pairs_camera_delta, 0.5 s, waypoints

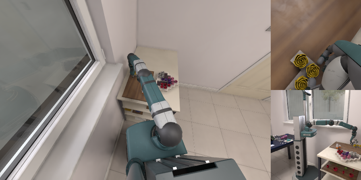R -15 -201 1056, 14 -4 99, -18 98 6, 23, tips 16 20 107, 17 74 107, 6 44 74. Base. Camera 805, 0 -56 -83

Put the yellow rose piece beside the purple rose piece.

position x=+1 y=+7 z=+11 grip=-8 thumb thumb_x=+1 thumb_y=+5 thumb_z=+0 index index_x=+1 index_y=-9 index_z=+0 middle middle_x=+0 middle_y=+0 middle_z=+0 | base forward=+0 left=+0 turn_left=+0.0
